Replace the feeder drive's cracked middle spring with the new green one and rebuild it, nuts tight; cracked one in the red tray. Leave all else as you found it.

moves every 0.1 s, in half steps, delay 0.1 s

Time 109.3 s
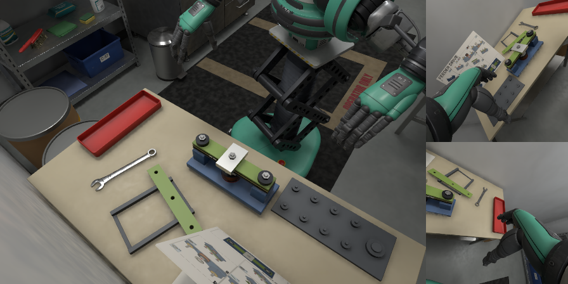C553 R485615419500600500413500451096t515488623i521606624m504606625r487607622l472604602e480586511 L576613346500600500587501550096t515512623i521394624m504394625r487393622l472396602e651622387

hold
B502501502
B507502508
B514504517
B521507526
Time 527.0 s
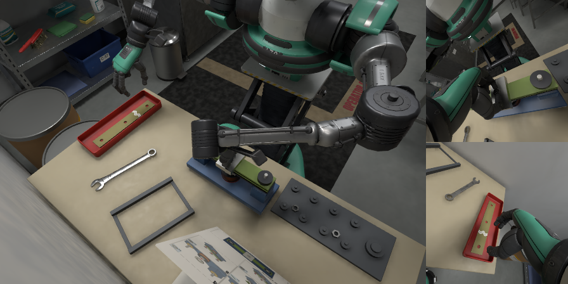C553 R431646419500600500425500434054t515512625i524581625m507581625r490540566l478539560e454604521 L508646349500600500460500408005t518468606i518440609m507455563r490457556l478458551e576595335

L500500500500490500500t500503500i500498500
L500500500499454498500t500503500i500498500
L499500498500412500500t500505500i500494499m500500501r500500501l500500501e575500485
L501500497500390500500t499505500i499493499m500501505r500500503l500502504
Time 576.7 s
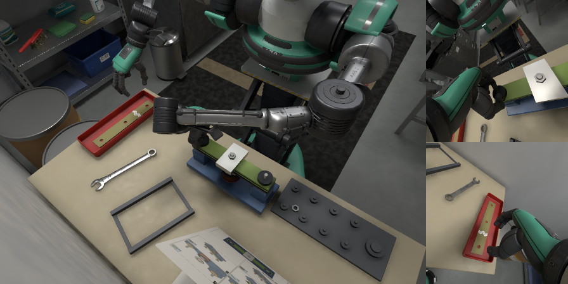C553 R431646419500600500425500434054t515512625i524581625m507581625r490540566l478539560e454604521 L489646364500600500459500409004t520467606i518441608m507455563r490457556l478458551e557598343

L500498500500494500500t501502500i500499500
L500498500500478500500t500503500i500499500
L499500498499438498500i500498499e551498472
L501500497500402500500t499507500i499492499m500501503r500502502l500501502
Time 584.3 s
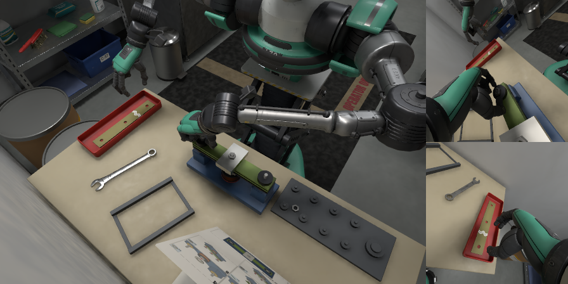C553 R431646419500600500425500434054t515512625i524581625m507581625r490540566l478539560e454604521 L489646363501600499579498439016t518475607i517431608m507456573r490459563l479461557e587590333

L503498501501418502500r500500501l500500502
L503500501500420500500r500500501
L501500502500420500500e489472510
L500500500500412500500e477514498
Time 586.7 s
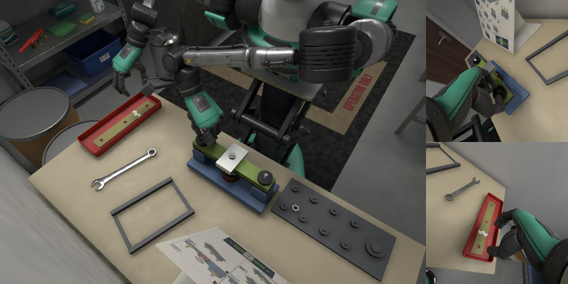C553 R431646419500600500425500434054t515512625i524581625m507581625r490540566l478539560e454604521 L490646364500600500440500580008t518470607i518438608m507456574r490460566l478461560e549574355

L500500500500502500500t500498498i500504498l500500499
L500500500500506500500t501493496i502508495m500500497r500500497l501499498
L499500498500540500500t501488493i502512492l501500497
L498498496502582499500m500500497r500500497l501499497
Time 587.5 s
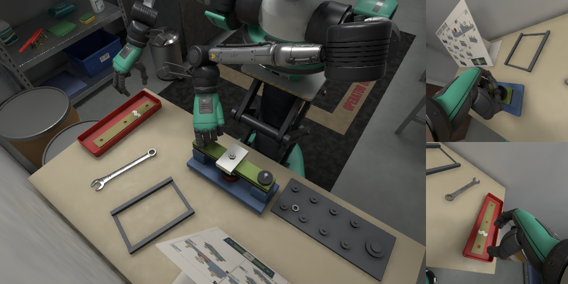C553 R431646419500600500425500434054t515512625i524581625m507581625r490540566l478539560e455604521 L490646363500600500518500598004t516467606i522441608m507456568r490460561l479460555e566569346

L496500500502616499500
L496500500500614500500t504487493m500500497r500499497l500499498e597516461
L497500499500606500500
L498500501500596500500e560514483
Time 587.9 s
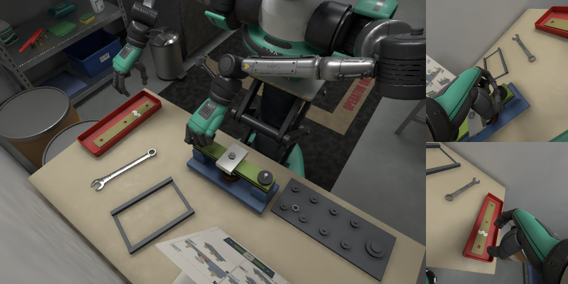C553 R431646419500600500425500434054t515512625i524581625m507581625r490540566l478539560e454604521 L489646363501600500585500553005t517468607i519440609m507456565r490459558l479460553e584571338

L498500501502590499500m500499498r499499499l500499498
L498500501503584501500
L499500503501580502500
L499500503501580502500r500499499e501572479
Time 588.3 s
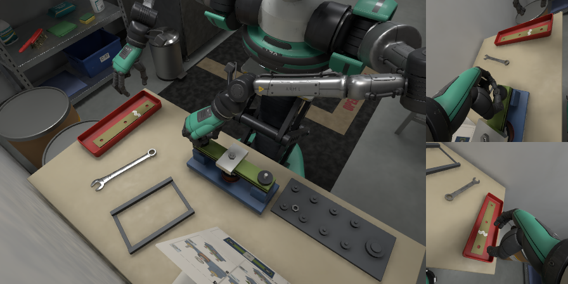C553 R431646419500600500425500434054t515512625i524581625m507581625r490540566l478539560e454604521 L489646363501600500600499500005t517468607i518440609m507455563r490459557l478459551e590575336

L499500503500584500500
L499500503500588500500
L499502503500596500500
L500502504500608500500e433546508
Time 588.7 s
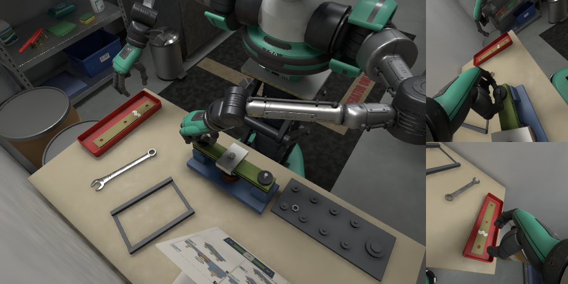C553 R431646419500600500425500434054t515512625i524581625m507581625r490540566l478539560e454605521 L488646363501600500578499437005t517468607i518440609m507455563r490458556l478458551e586592333

L502502504501614502500
L502502504501616502500e403522528
L502502504500618500500
L502502504498618501500e397502549
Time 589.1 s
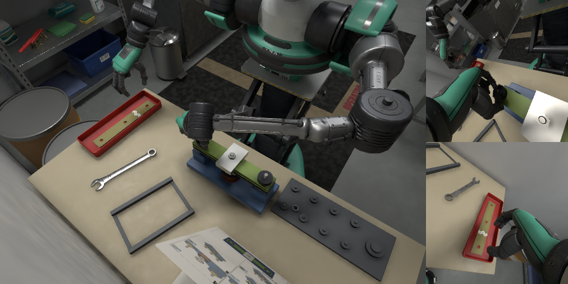C553 R431646419500600500425500434054t515512625i524581625m507581625r490540566l478539560e454604521 L488646363500600500508500400005t517468607i518440609m507455563r490458556l478458551e566598338

L502500504500588500500
L503500501499542498500
hold
hold
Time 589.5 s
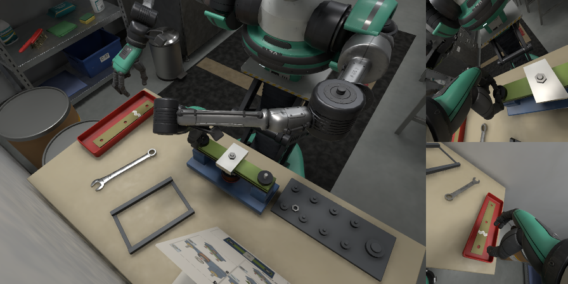C553 R431647419500600500425500434054t515512625i524581625m507581625r490540566l478539560e454604521 L488646364500600501459501409005t518468607i518441609m507455563r490458556l478458551e557598344

L503498501500500500500
hold
hold
hold
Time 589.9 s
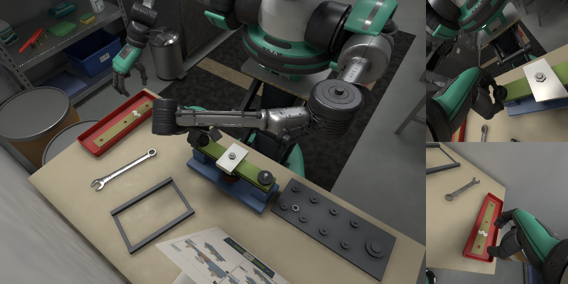C553 R431647419500600500425500434054t515512625i524581625m507581625r490540566l478539560e454604521 L488646364500600502458502409005t518468607i518440609m507455563r490458556l478458551e556598344

L503500501496496500500t502489494i502511493r500499500
L502500499494494501500t501496498i501505498
L502500499496494500500t500501500i500499500r500501500
L502500499497486499500r500501500
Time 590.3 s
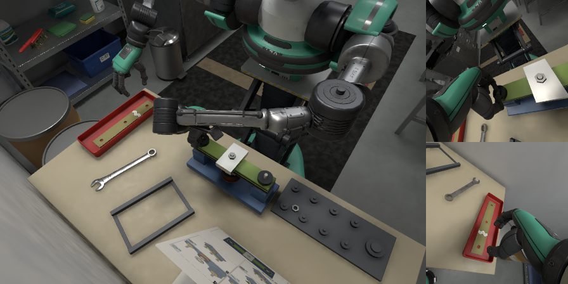C553 R431646419500600500425500434054t515512625i524581625m507581625r490540566l478539560e454604521 L489646364500600500460500408006t517468607i518440609m507455563r490457556l478458551e557598343

L499500498498448501500t500502500i499498500
L499500498498408501500t500503500i499498500e580498458
L503500496498388501500t500506501i499494500m500500501r500500501l500500501
L502500495498382501500t499508501i499491499m500501505r500500503l500501503e604484462
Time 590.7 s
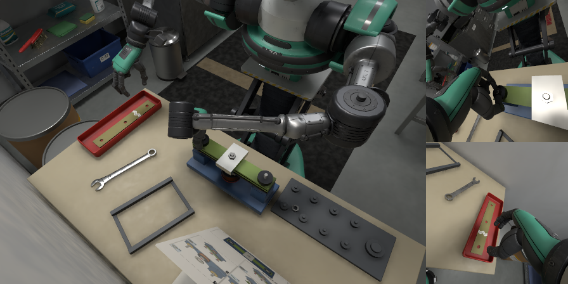C553 R431646419500600500425500434054t515512625i524581625m507581625r490540566l478539560e454604521 L488646364501600499513499401011t517472607i518437608m507455563r490458556l478459551e570598337

L500498496501382502500t499504499i499491499m500502507r500501504l501503504
L499498498501384502500t500500499i500493499m500502508r500501507l501502505e592460483
L500498500499394503500i500499500m499500506l500501503e571438495
L502498499499406503500i500502500m499500504r500501504l500500502e545428505
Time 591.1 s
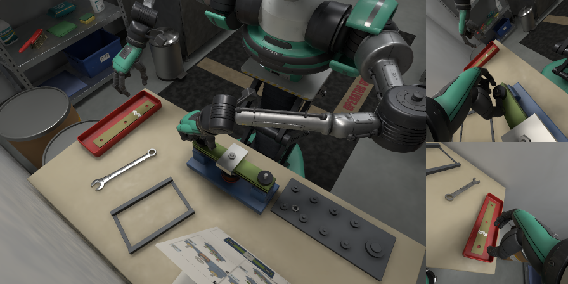C553 R431646419500600500425500434054t515512625i524581625m507581625r490540566l478539560e454604521 L488646363501600499576499435018t517476607i517428607m507457571r490459562l479461556e585593333

L502498499501414502500r500500502l500500502
L502498499501418502500i500502500m500500502r500500502e509428518
L502498499500422500500e495442518
L503498501500420500500l501500502e487486506
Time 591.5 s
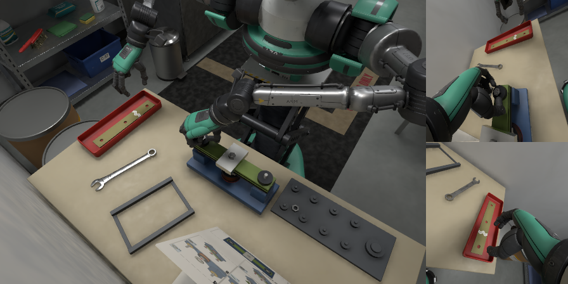C553 R431646419500600500425500434054t515512625i524581625m507581625r490540566l478539560e454604521 L489646363501600500600499497016t517475607i517431608m506457574r490460566l478461558e591576336

L503500501500410500500e476520496
L502498499498400501500
L500498500498392501500
L499498503498386501500
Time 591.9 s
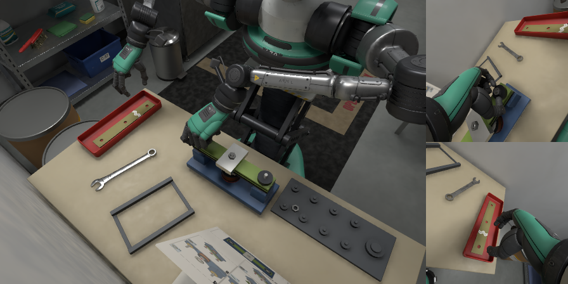C553 R431646419500600500425500434054t515512625i524581625m507581625r490540566l478539560e454605521 L489646362500600501579500561016t517475607i517431608m506457574r490460566l479461559e582577337

L502500504499382498500e399492535
L502500504499382498500
L502500504499382498500e402496551
L503502505499384498500
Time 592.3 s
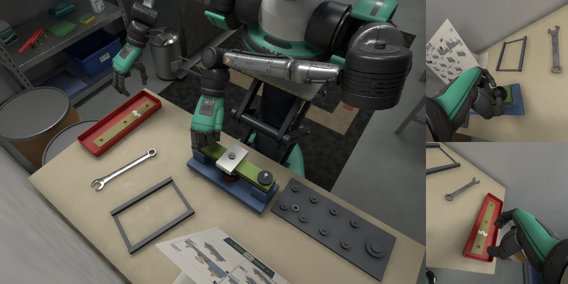C553 R431646419500600500425500434054t515512625i524581625m507581625r490540566l478539560e454604521 L489646363499600501518500598016t517475607i517431608m506457574r490460566l479461559e567576342

Re500498500 L503498505499384498500e424502554
L503502505501390497500e438496551
L500498504501430497500e463488538
L501498502501472497500
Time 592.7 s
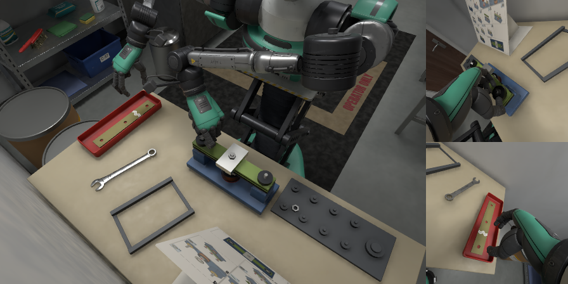C553 R431647419500600500425500434054t515512625i524581625m507581625r490540566l478539560e454604521 L490647364499600500442500582016t517475607i517431608m506457574r490460566l479461559e551576353

hold
L503500501500500500500
hold
hold
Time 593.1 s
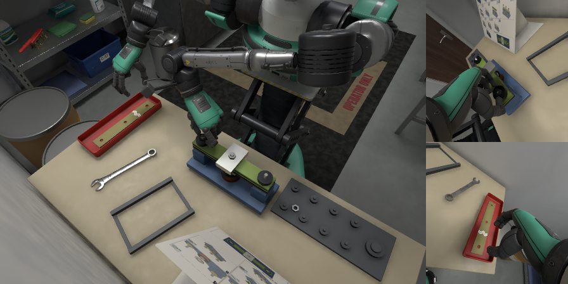C553 R431646419500600500425500434054t515512625i524581625m507581625r490540566l478539560e454604521 L490646364500600500438500579016t517475607i517431608m506457574r490460566l479461559e549575355

Lt500498500i500503500
Lt500495500i500505500
hold
L500500500500502500500i500505500
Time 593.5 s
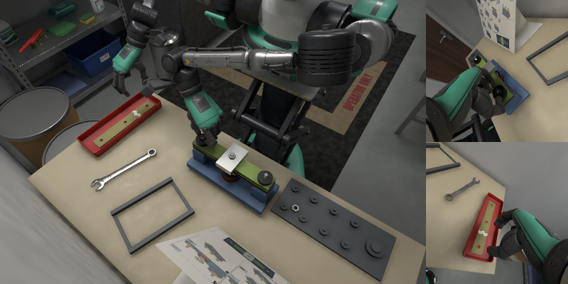C553 R431646419500600500425500434054t515512625i524581625m507581625r490540566l478539560e454604521 L490646364500600500438500579010t517471607i517435608m506457574r490460566l479461559e549575355

Li500505500
Lt500499500i500505500
Lt500498500i500505500
L500498500500502500500t500497500i500500499
hold
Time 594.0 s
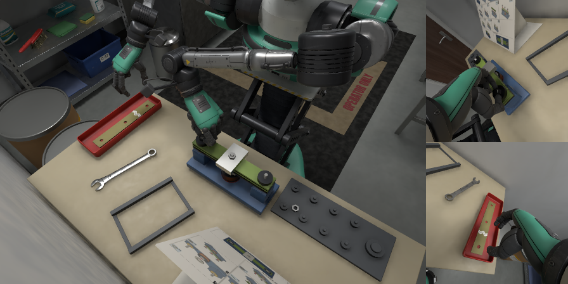C553 R431646419500600500425500434054t515512625i524581625m507581625r490540566l478539560e454604521 L490646364500600500439500579006t517469607i518439609m506457574r490460566l479461559e549575355

L500500500t501493496i502509495m500500498r500500499l500500499
L499500498500508500500t502485491i503517491m500500497r500500497l500500498
L501500497501544502500t503479487i505522486m500500497l500500497
L498498496501584502500m500500497r500500497
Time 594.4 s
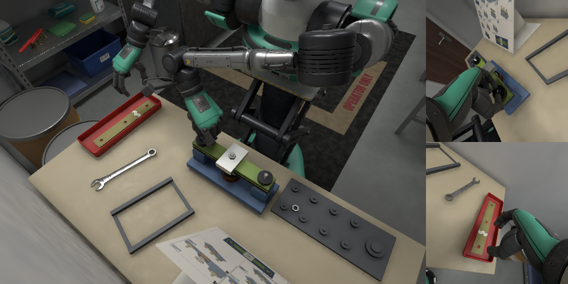C553 R431646419500600500425500434054t515512625i524581625m507581625r490540566l478539560e454604521 L490646364500600500441500581004t517467606i519440607m506457573r490460565l479461559e549575355

L496498495500606500500i502522486m500500497r500500497l501499497e560472467
L498498496500612500500t504478486m500500497r500500497
L498498496500610500500m500500497r500500497l501499498e581484460
L496500497502610499500m500500497r500500497l500500498e586490462
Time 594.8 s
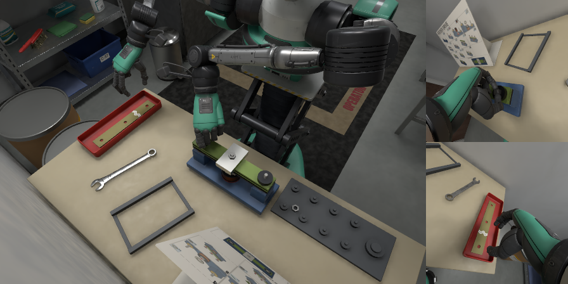C553 R431646419500600500425500434054t515512625i524581625m507581625r490540566l478539560e454604521 L490646363500600500506500600004t517468607i518440609m506457569r490460561l479460555e561571348

L497500499502610499500
L497500499500610500500m500500497r500499497l500500498
L496500500500608500500e583520470
L496500502500604500500
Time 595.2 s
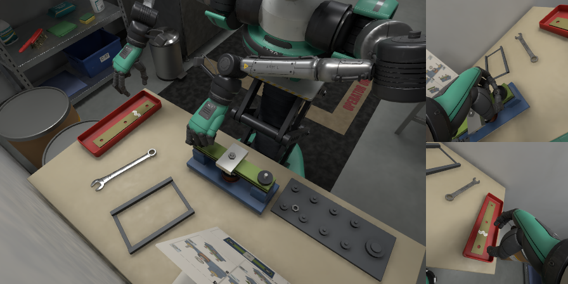C553 R431646419500600500425500434054t515512625i524581625m507581625r490540566l478539560e454604521 L489646363500600500576499565004t517468607i518441609m506457566r491459558l479460553e580571339

L498500501500596500500m500499498r499499499l500499499e548512489
L498498501501586502500
L499498503501580502500
L497498504500578500500r500499499l500499499e502564481
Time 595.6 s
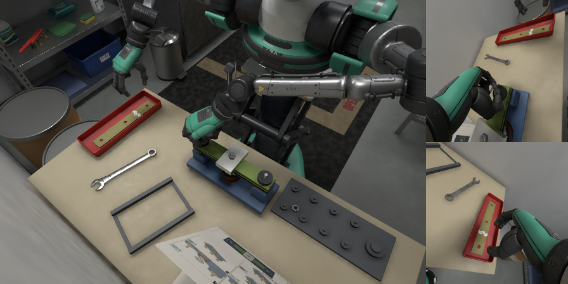C553 R431647419500600500425500434054t515512625i524581625m507581625r490540566l478539560e454604521 L489646363501600500600499495005t517468607i518440609m506456563r490458557l479459551e591577335

L497498504500580500500e492592479
L499500503500584500500e480596485
L499500503500596500500
L500500504500606500500
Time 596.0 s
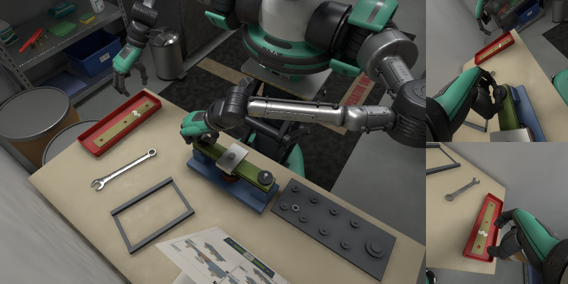C553 R431646419500600500425500434054t515512625i524581625m507581625r490540566l478539560e454604521 L488646363501600500585499447005t517468607i518441609m506456563r490457556l478458551e589591333

L500500504501612502500
L502500504501606502500e412518524
L502500504500586500500
L501500502497570499500
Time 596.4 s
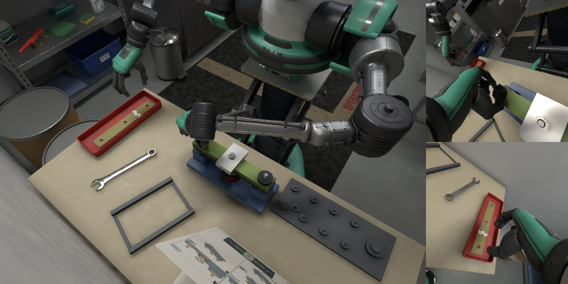C553 R431646419500600500425500434054t515512625i524581625m507581625r490540566l478539560e454604521 L488646363500600500517500402005t517468607i518441609m506456563r490457556l478458551e570600337

L501500502498560501500
L501500502500556500500e452486525
L501500502500554500500
L501500502498546501500
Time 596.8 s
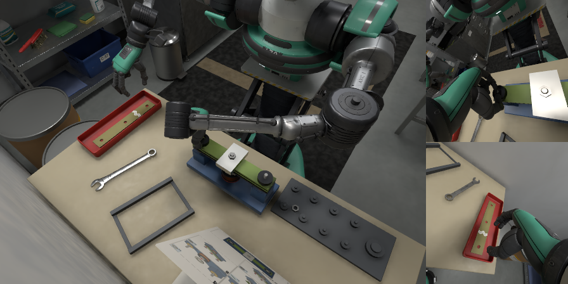C553 R431646419500600500425500434054t515512625i524581625m507581625r490540566l478539560e454604521 L488646364500600501474501403005t517468607i518441609m506456563r490457556l478458551e559599342

L501498502498526501500
hold
hold
hold
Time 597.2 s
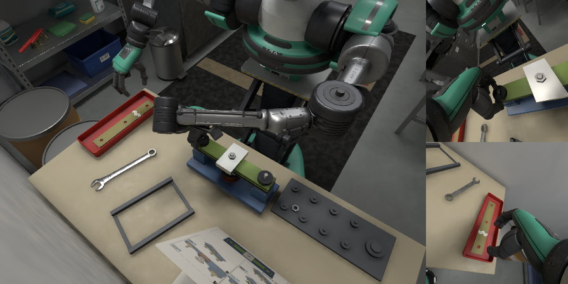C553 R431646419500600500425500434054t515512625i524581625m507581625r490540566l478539560e454604521 L488646364500600500459500409005t518468607i518441609m506456563r490457556l478458551e557599344

hold
L502498499
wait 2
Lt502485492i503514492
L502498499500496500500t500497499i500503499
L502498499500494500500t500501500i499499500
